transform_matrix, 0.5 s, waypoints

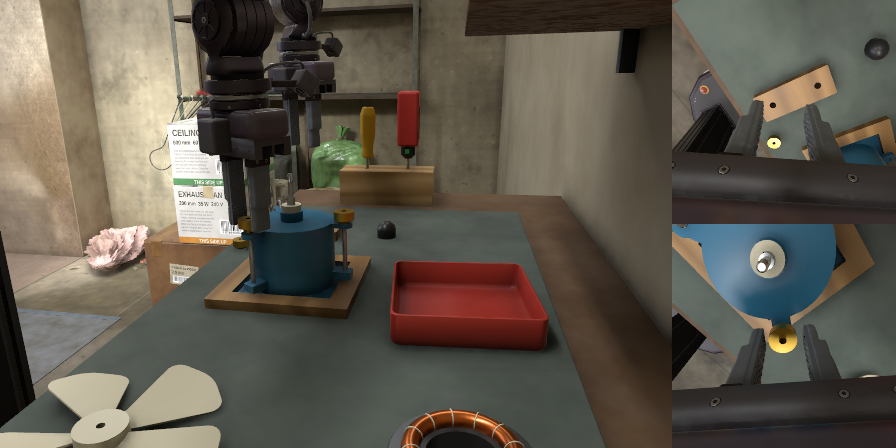R 427 -54 968, 1 0 -100, 83 -56 1, 34. L 408 245 1015, 1 0 -100, 86 -51 1, 36. Base. Camera 656 -604 1131, -22 93 -29, 98 22 -3
right matrix: 0.559 0.829 0.006 0.427 0.829 -0.559 -0.001 -0.054 0.003 0.005 -1.000 0.968; gripper: 0.034
left matrix: 0.507 0.862 0.007 0.408 0.862 -0.507 -0.003 0.245 0.001 0.007 -1.000 1.015; gripper: 0.036
base: 0.000 0.000 0.000

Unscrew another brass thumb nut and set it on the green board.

right matrix: 0.400 0.916 0.004 0.426 0.916 -0.400 0.003 -0.053 0.005 0.003 -1.000 0.967; gripper: 0.000
left matrix: 0.506 0.863 0.006 0.408 0.863 -0.506 -0.004 0.245 0.000 0.008 -1.000 1.015
